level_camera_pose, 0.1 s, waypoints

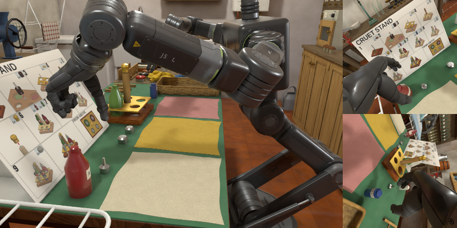R -84 244 1210, -46 88 9, -20 0 -98, 53, tips 15 13 124, 24 81 125, 6 81 125, -10 40 66, -22 39 60. L -186 205 544, 7 98 20, 95 0 -32, 81, tips 15 1 125, 23 -96 126, 6 -95 125, -10 -40 66, -21 -39 60. Base. Camera 385, 0 36 93, 100 0 0
R479561552454588509480500402053t500500500i500500500m500500500r500500500l500500500 L454551386507598520595500468081t500500500i500500500m500500500r500500500l500500500 B500500500

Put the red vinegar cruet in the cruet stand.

R479561553455589509480500402052l501500500 L451554382506598518596500471080t500499499r500499500l500500499
